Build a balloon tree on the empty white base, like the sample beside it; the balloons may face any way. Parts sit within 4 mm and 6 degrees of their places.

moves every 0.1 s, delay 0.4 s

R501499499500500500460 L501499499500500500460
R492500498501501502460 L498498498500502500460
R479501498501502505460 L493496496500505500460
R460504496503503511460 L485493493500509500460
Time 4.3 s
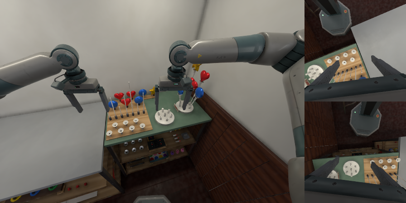C541 R523592343500600500400500497128e606519324 L425595341500600500400500497128e355547296 E498541

R444505496504505516460e483512512 L477490491500512500460
R434506495505506519460e481513513 L471489489500515500471
R430506496505507521467e482514513 L468487488500517500500
R433506496505507523500 L468487488500518500500
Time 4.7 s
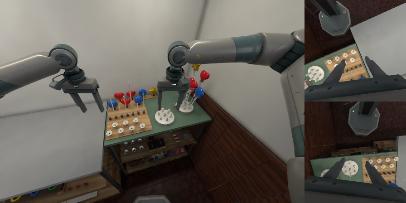C541 R517593342495600501400495499054e603520325 L422594341500600500400500502051e354547294 E498541

R437506496506507523500 L468487488500519500500
R443506496506507524500 L468487488500519501500
R449505496506507523500 L468486488500519501500
R455504497506507524500 L467486488500518501500
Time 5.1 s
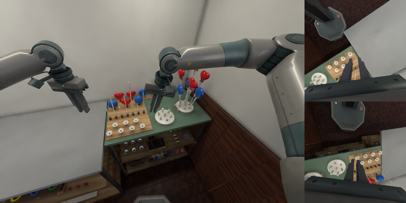C541 R494595341473596508404473505010e597524329 L412590337501600500402501520022e349547286 E498541

R461503497506507524500 L468486488500518500500
R467504497505506524500 L468487488500518500500
R473503497505507523500 L468487488500518500500
R479503498505507523500 L468486488500518501500
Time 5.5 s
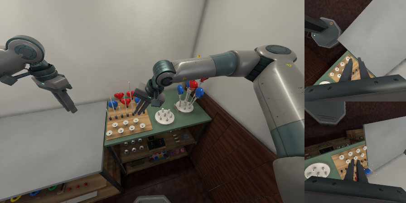C541 R476598341450585518415448510010e594533333 L401586334500600500409500542022e344547277 E498541

R484502498506507523500 L468486488500519501500
R491502498506507523500e515571491 L468487488500519501500
R497502499506507523500 L468487488500519500500e493498479
R502501499506507522500 L470488488500517500500
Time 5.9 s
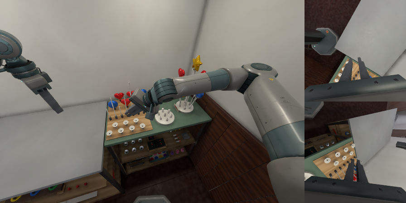C541 R465599340431567527433427513010e595550335 L389582330501600500420501560022e340547269 E498541

R507501499505506520500 L472488489500515500500
R509501498505505518500e517575467 L476490490500514501500e496495484
R510500498504504516500e513583459 L479491492500512501500e496493486
R511500499504504513500e507591450 L482492493500511501500e497492487
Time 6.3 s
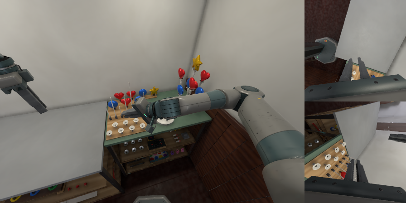C541 R463600340419546537455411512010e600575330 L378578326501600500436501576022e337546261 E498541

R512500500503504512500e501588444 L484492493500509500500e498494489
R514500501503504511500e498580441 L485493494500509500500e498494490
R514501500503504511500e497569442 L486493494500508500500e498494491
R515501501503504510500e497556446 L487494494500508501500e499495491
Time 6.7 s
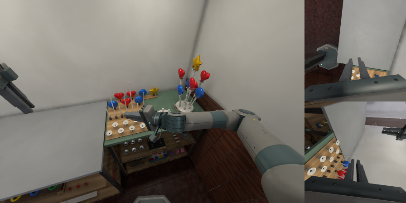C541 R465601340414528543474404510010e605601318 L370575324501600499448501585022e336544256 E498541

R512500500503503508500e498537461 L491495495
Re498519479 L496497497500503501500
hold
hold
